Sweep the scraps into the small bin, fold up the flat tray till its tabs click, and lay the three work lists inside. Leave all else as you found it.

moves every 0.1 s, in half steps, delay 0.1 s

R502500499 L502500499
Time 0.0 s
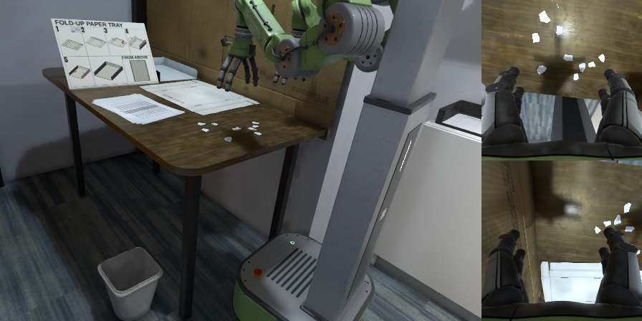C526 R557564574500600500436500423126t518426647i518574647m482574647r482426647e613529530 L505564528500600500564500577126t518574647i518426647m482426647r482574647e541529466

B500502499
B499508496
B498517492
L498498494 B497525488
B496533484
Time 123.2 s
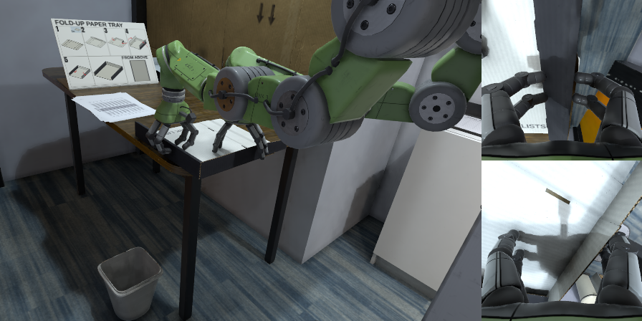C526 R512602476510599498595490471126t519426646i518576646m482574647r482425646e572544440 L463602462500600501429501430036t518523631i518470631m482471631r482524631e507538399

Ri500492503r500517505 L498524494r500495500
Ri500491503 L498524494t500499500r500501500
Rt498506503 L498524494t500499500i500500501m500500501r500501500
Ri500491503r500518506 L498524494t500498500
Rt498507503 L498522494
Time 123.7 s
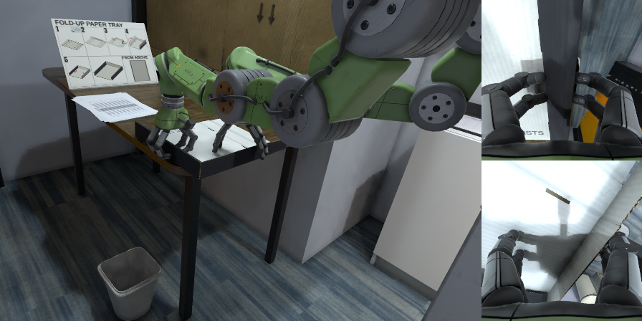C526 R512602476510599498595490471126t519426646i518575646m482574647r482425646e572544440 L462606462500600501429501430034t518521631i518471630m482471630r482521631e507539399

Ri500492503 L496518493t500498500
Rt499507502 L496510493t500503500i500501500m500501500r500499500
Rr500518505 L496510493t500496497i500513496m500513496r500488494
L495510491t500488492i500524489m500524489r500478487
Lt500483489i500531483m500531483r500473481
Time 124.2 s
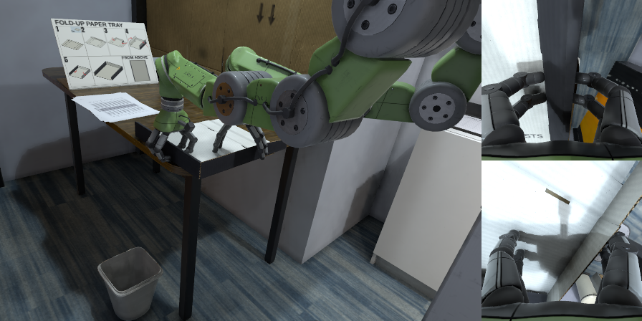C526 R512601476510599497595490471126t518426647i518574646m482574647r482426647e572544440 L462607462500600501429500430031t518518629i518472629m482472629r482517629e507540399

L495504494t500487492i500524487m500524487r500476484
Lt500489494i500521490m500521490r500478486
L496502495i500520492m500520491
L496500495t500491495i500517492r500480487
Ri500491503 Lm500516492
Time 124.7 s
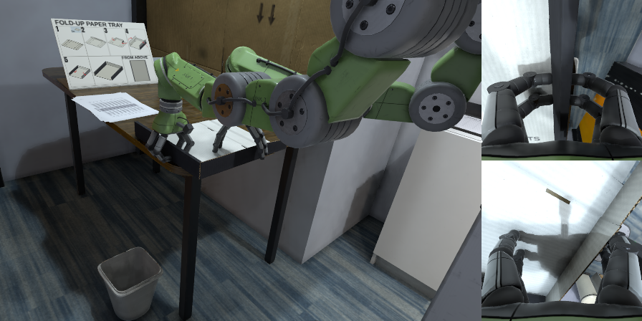C526 R512601476510599498595490471126t518426647i518575646m482574647r482426647e573544440 L461608460500600500429500430014t519512626i518482626m482482626r482512627e507540399

L497498497505500496500
Rr500517505 L497498497508500493500
L497498497508500491500
L499496498508500491500
Ri500492504 L499496498509500492500t500495497i500515492
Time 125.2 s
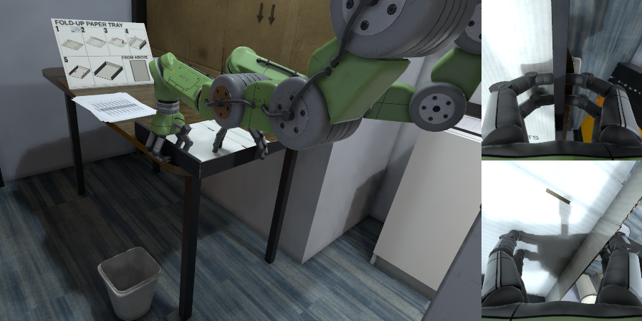C526 R512602476510599498595490471126t518426647i518574646m482574647r482426647e573544440 L461608460504600503429505429010t519509626i518483626m482483626r482510626e506541397

L499494498511500491500r500483489
Rt500506501i500491504 L499494498509500489500i500515491m500516491
L499494498509502489500
Ri500489504 L499492498511502491500i500515490
Rt500505502r500516505 L497492500511500491500
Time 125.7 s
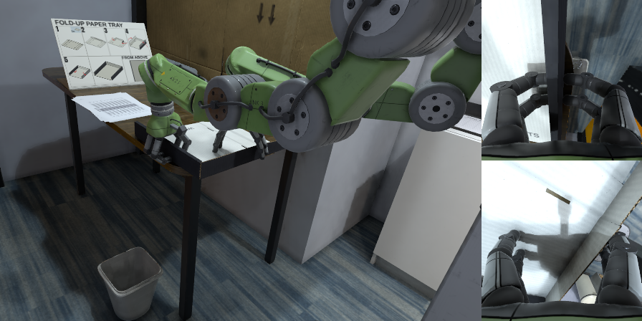C526 R512601476510599497595490471126t518427646i518576646m482574647r482426647e573544440 L461608460511599511430516430009t519509625i518484627m482484627r482509626e504541395

Rt500504502i500488504 L497490500511500491500r500484490
L497490500509502492500
L498490501506502495500t500497498
Li500513491
Rt500504502 Lm500513490
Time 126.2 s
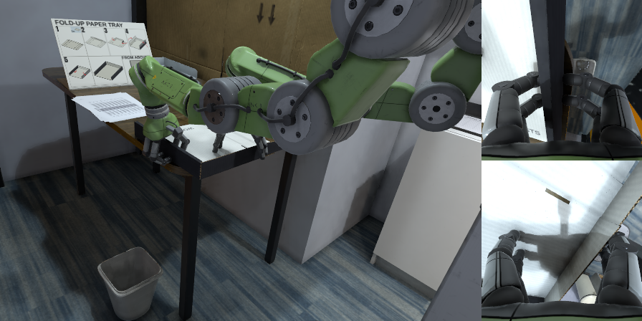C526 R512601476510599497595490471126t518427647i518574647m482574647r482426647e573544440 L461608460517597517432524431007t519508625i518486627m482486627r482508626e502542393

hold
L497492500500502500500t500498500i500510493m500510493r500488493
L497494500492502509500t500499500i500504498m500504498r500495498
L496496498482502519500t500501500i500499500m500499500r500501500
L496498495477502522500
Rr500517505 L495504494477500522500t500502500i500499500m500499500r500502500
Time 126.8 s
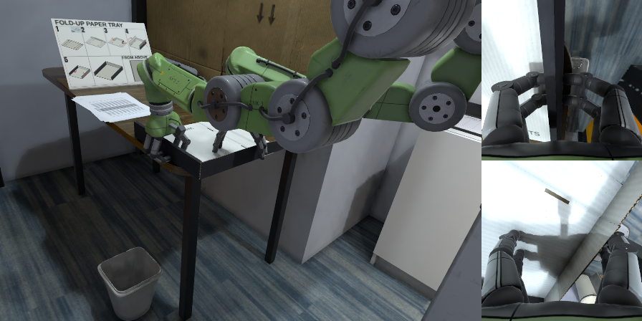C526 R512601476510599498595490471126t518426647i518573647m482574647r482426647e573544440 L460608460509599509430512430009t519508625i518484628m482484628r482508626e504541395

Rt501504501 L496506495483500514500i500501499
Ri500492503 Lm500501499r500501500
L499506496
L499506496500500500500m500502499
Ri500492503 Li500503499m500502499
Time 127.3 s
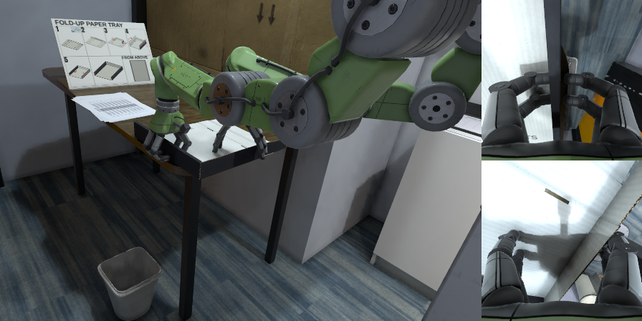C526 R512601476510599497595490471126t518426646i518573647m482574647r482426646e572544440 L460608459500600500429500430012t519510625i518482628m482482628r482510626e506540398

Ri500493503r500518505 Lm500503499
Lt500502505i500498502m500498502r500502504
Lt500500505i500497503m500497503r500500505
hold
Rt501504502 Lt500497501r500497501
Lt500497500r500495500
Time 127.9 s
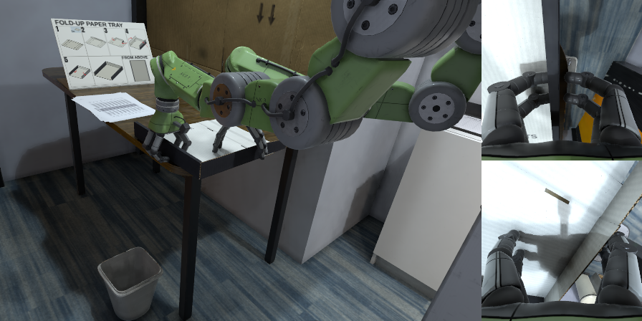C526 R512601476510599497595489471126t518426646i518574647m482574647r482426646e572544440 L459607459499600500429500430015t519510630i518480630m482480630r482511631e506540398

Ri500492503 Lt500497500r500495500
Lt500497500r500495500
hold
Lt500498500
Lt500501499i500503499m500503499r500497498
Rt501503501 Lt500495495i500512495m500512494r500489492
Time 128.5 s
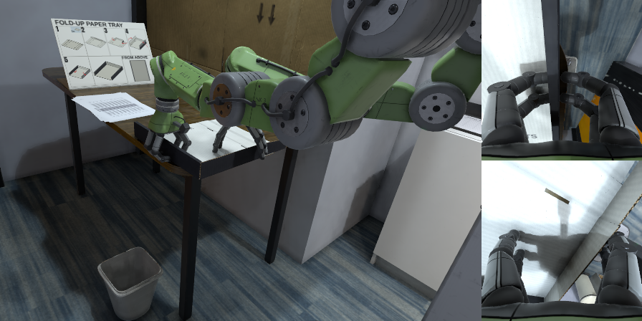C526 R512601475510599498595490471126t518426647i518574647m482574647r482426646e572544440 L459607459499600500429500430010t519506630i518480630m482480630r482504631e506540398

Lt499489491i500522488m500522488r500480484
Lt499485488i500527483m500527482r500475478
Lt500488491i500525484m500525484
hold
hold
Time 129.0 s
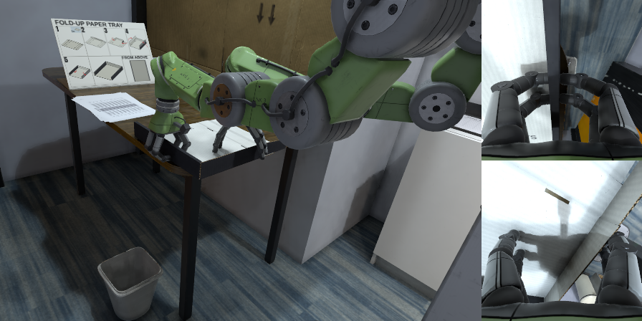C526 R512601476510599498595490471126t518426647i518574647m482574647r482426646e572544440 L459608459499600500429499429004t518503627i518483628m482483628r482503629e506540398

Ri500493502 Lt500488490
hold
Ri500493502
L500504497506500492500
L500502497512500487500
L500502497514502485500
Ri500495502 L502500499514502485500
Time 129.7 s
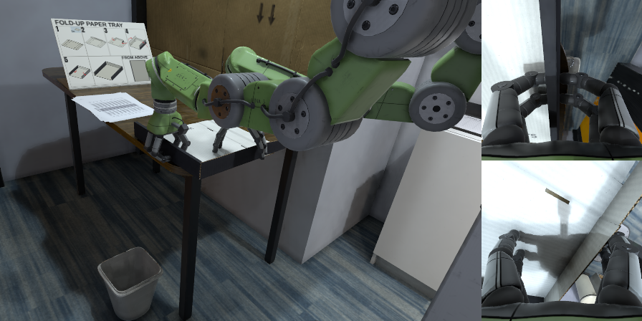C526 R512601476510599498595490471126t518426647i518573647m482574647r482426647e573544440 L460608459504600505430506429004t518503627i518483629m482483629r482503629e505541397

L502498499515500484500
L502498499517500483500
Rr500517506 L502496499515502484500i500526482m500526481
Ri500495503 L502494499514502485500
L500494500511502488500
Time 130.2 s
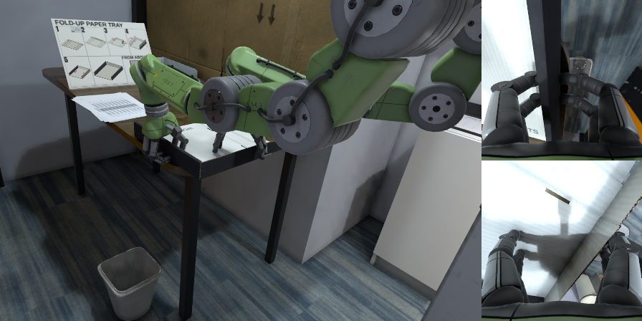C526 R512601476510599498595490471126t518427647i518573646m482574647r482427647e573544440 L460608459516598516431522431005t518503628i518482630m482482630r482504629e503541393

hold
Rr500516505
hold
R512526495t500504501i500495502m500497500r500511502 Lt500491494i500522486m500522486r500480486
R515510493t500509500i500497501m500492500r500510500 Lt500497498i500509496m500509496r500492496
R519490489t500512500i500498500m500489500r500512500 Lt500501500i500500501m500501500r500499500
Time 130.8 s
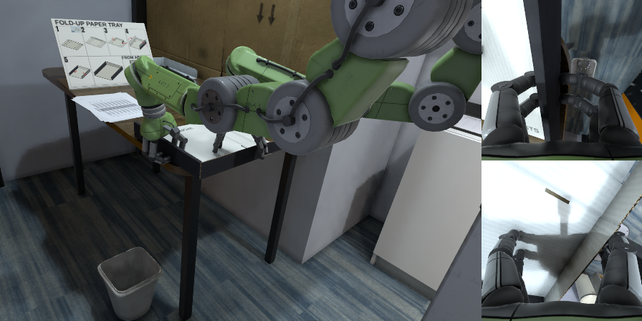C526 R512601475510599497595489471126t519426646i518575646m482572647r482426646e573544440 L460608459519597519432526432006t518503628i518482631m482482631r482504629e502541392

R521456484t500513501m500489500r500513501e494474500 Lt500501500i500499500m500499500r500501500
R518428484t500509500m500490500r500512500 Lt500502499i500498499m500499499r500502499
R514426485499498496500t500506500i500501500m500490500r500511500 Lt500502500i500498499m500498499r500502500
R514446488t500505500m500490500r500511500e500452500 L505498496t500508501i500495499m500495499r500507500e500518500
R510470494497506497500t500504500m500489500r500511500 L503486497t500516503i500490499m500490499r500517500
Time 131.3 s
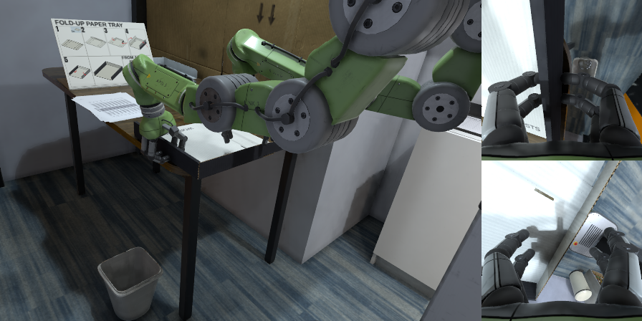C526 R516588472515599496595484473115t519443647i518574647m482555647r482446647e574537439 L460607459520596519432528432011t518506628i518479631m482479631r482506629e501541392

R509490498497516497500t500505500m500489498r500511497 L502472499t500520502i500486505m500486505r500521501
R513496499496526498500t500505500m500489493r500511492 L503450500t500520503i500483512m500483512r500522504
R518496500496534498500t500506500m500488487r500512486 L504430499t500516508i500486514m500486514r500520511
R523496499494540500500t500506500m500489486r500512487 L506412500498504501500t500518516i500483510m500483510r500515514
R524496497494544500500t500506500m500490491r500511492 L507412502500512503500t500516513i500483505m500483505r500515511
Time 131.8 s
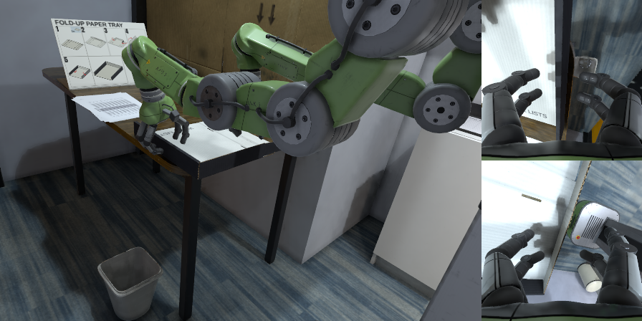C526 R519586472516598489587481454107t519451647i518574647m482535637r482465636e576531439 L460594459519596520432528432062t519535636i518457644m482457644r482536638e502540391

R524496497493548498500t500506497m500497496r500503497 L508438509500526506500t500517507i500481502m500481502r500518507
R524496500495548497500t500507494m500497499r500502499 L512474514500538506500t500516501i500482500m500482500r500520503
R524498500495546497500t500507491m500497499r500502499 L513494515498544507500t500519500i500483500m500483500r500520501
R524496497494546500500t500509489 L514498517499544508500t500517500r500519499
R524496497494548500500t500511490 L516496515499544508500t500510501
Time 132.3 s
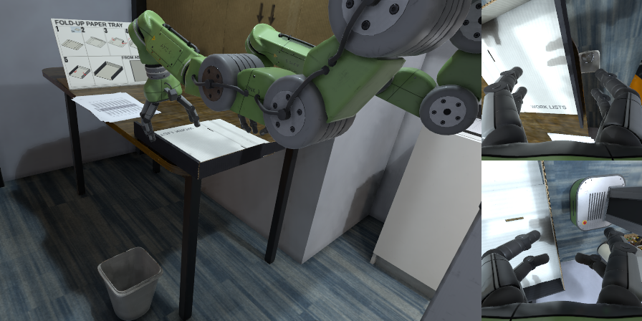C526 R525585471510597479559477423096t519462639i518574647m482528631r482472631e581527440 L462584462519597513413523456120t519564647i518428647m482428647r482564647e501532395

R526496496493548498500 L516496512501544510500t500507500
R524496497493546498500t500505497m500499500 L515496514501544510500
R524498497493546498500t500503499 L515498514499544508500
R526496499493546498500t500504503i500479505m500489496r500511496 L513498515499544508500
R524496497493546498500t500491506i500498500m500499500r500501500 L513498515501544510500r500500501
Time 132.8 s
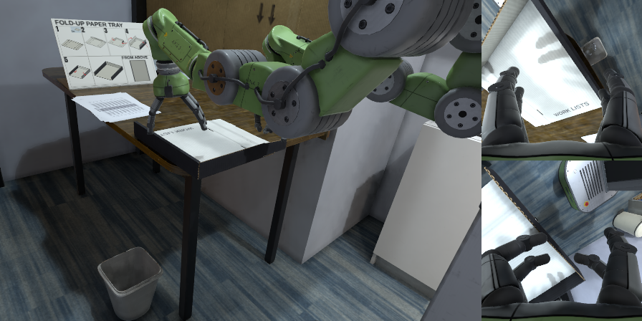C526 R531584471499596471520472406084t519473631i518573647m482526630r482474630e589530439 L466584466515599506401515495126t519574647i518426647m482426647r482574646e503531401

R524498497495548497500t500497499i500496498m500502501 L515496514501544510500
R524498497495548497500t500502496i500497497r500495502 L516498512501544510500
R524496497494548500500t500501496i500492498 L515498514499544508500
R524496497494546500500t500499499i500490499 L515496514499544508500
R523496496493546498500t500498500i500489500 L515498514501544510500
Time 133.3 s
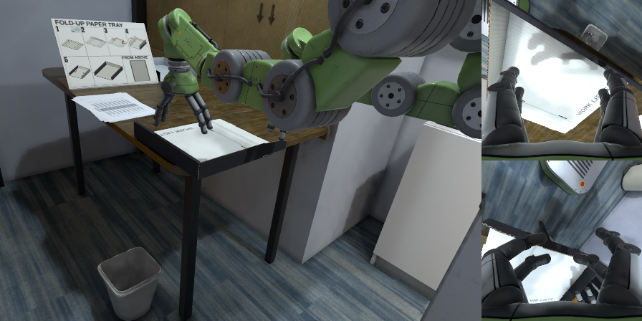C526 R537583471487594470477467408072t519471631i518559647m482526631r482474630e597537435 L469583470508600501407507535126t519574647i518426647m482426647r482574647e506532405

R523498496493546498500i500488500 L515500514501544510500
R524498495493548498500i500488498 L513510512501542510500
R524498495495546497500i500488493 L513526512501540507500
R520504496496540498500i500487487 L508556506501528504500
R516514497496534498500t500500501i500488487 L504580502500512503500
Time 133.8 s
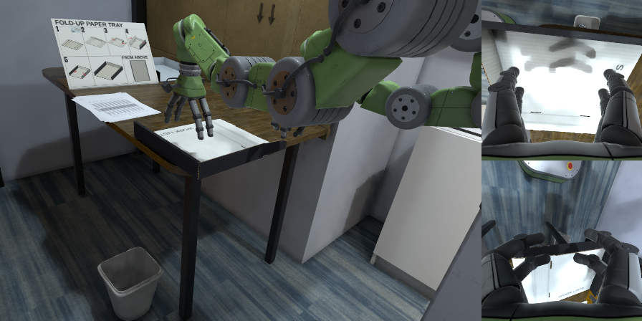C526 R542583470476593473441463428054t519470631i518540642m482526631r482474630e605542429 L472587475501600500427501568126t519574647i518426647m482426647r482574647e509535408

R510526496497520500500t500496503i500489491 L503582497
R504530499t500503500i500492501m500491497r500509497 L502566499501500502500
R502522499500500500500t500513494i500482497m500480490r500520490 L502548496503502500500
Rt500504498i500498498m500502500r500498500 L503534495
Rt500501500i500499497m500506503r500494503 L506528489500504500500i500501500m500501500
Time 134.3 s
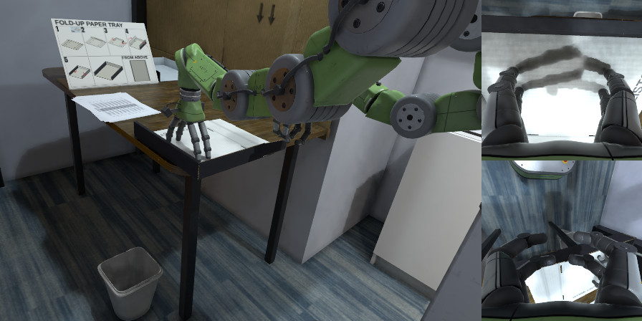C526 R544588470473593474432462437028t519477629i518520632m482514625r482486625e608546426 L472604475500600500429500571126t519573647i518425647m482425647r482574647e510541408

Rt500497502i500507499m500512505r500488505 L509532486499506498500t500501500
Ri500504500m500506502r500494502 L509534486499506498500t499501500i500502500
Lm500501500r500499500
Lr500498500
L507532486498504501500t498499500
Lt498498500r500497501
